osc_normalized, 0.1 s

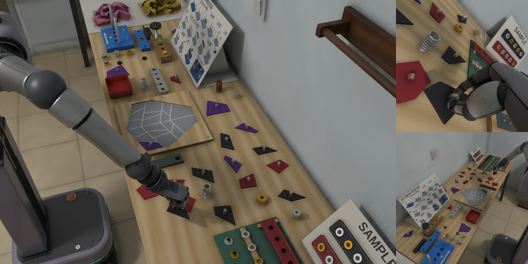R 452 -529 67, 0 0 -100, 92 -38 0, 3, tips 12 27 104, 13 48 105, 6 37 57, -9 35 51. Base. Camera 293 -1203 1002, 23 69 -68, 95 -32 -1

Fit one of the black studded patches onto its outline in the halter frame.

[-0.005, 0.176, 0.001, 0.006, -0.001, 0.165, 1.00, 0.002, -0.006, 0.006, 0.000, 0.000, 0.000, 0.000, 0.000, 0.000, 0.000, 0.000, 0.000, 0.000, 0.000, 0.000]
